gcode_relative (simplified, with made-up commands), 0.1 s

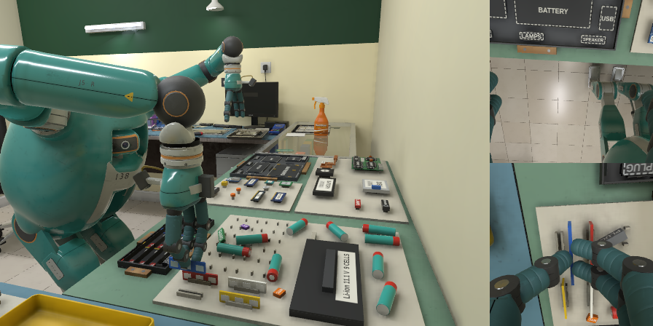R 539 -429 64, -1 0 -100, 1 100 0, 0, tips 0 -8 145, 12 7 146, -12 7 146. L 368 312 203, 0 0 -100, 0 -100 0, 126, tips 0 75 145, 12 -74 147, -12 -74 147. Base. Camera 767 -859 327, -29 93 -24, 96 29 -2

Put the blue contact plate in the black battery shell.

T1 G91 G1 X-12.4 Y18.9 Z4.2 A0.3 B-0.1 C0.0 S0.5
